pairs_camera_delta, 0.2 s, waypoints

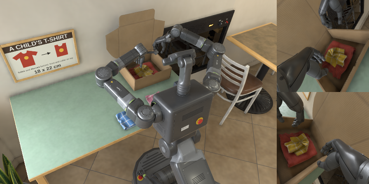R 155 -313 1686, -4 70 71, -90 -34 28, 31, tips 15 24 125, 21 70 125, 4 71 125, -12 71 122, -27 73 110. L 17 -200 1596, -4 69 72, 3 72 -69, 27, tips 15 -26 124, 21 -68 125, 4 -68 125, -13 -69 122, -28 -72 109. Base. Camera 1157, 4 -70 -71

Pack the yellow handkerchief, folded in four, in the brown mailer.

R: position x=+0 y=+0 z=+0 rotation rx=+0.0 ry=-2.1 rz=-2.1 grip=+1 thumb thumb_x=+0 thumb_y=+0 thumb_z=+0 index index_x=+0 index_y=+0 index_z=+0 middle middle_x=+0 middle_y=+0 middle_z=+0 ring ring_x=+0 ring_y=+0 ring_z=+0 little little_x=+0 little_y=+0 little_z=+0 | L: position x=+24 y=+2 z=+14 rotation rx=+0.0 ry=-0.5 rz=-0.5 grip=+1 thumb thumb_x=+0 thumb_y=+1 thumb_z=+0 index index_x=+0 index_y=+0 index_z=+0 middle middle_x=+0 middle_y=+0 middle_z=+0 ring ring_x=+0 ring_y=-1 ring_z=+0 little little_x=+0 little_y=+0 little_z=+0 | base forward=+0 left=-1 turn_left=+0.0
